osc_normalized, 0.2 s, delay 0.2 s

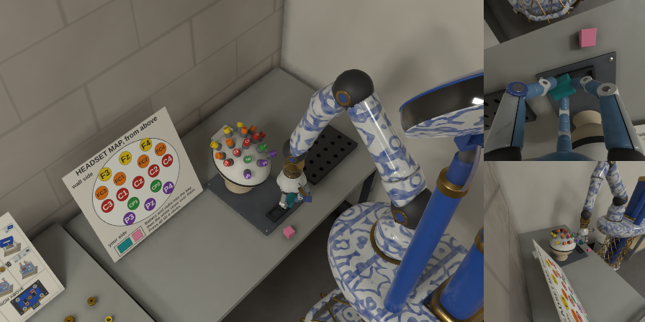R 418 79 822, 0 -1 -100, 62 78 0, 27, tips 0 -22 145, 17 10 145, -20 11 146. Base. Camera -300 816 2331, 49 -37 -79, -61 -79 -1

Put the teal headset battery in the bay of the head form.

[0.037, 0.097, -0.059, 0.002, -0.002, -0.119, 0.82, 0.000, 0.000, 0.000, 0.000, 0.000, 0.000, 0.000, 0.000, 0.000, 0.000, 0.000, 0.000]
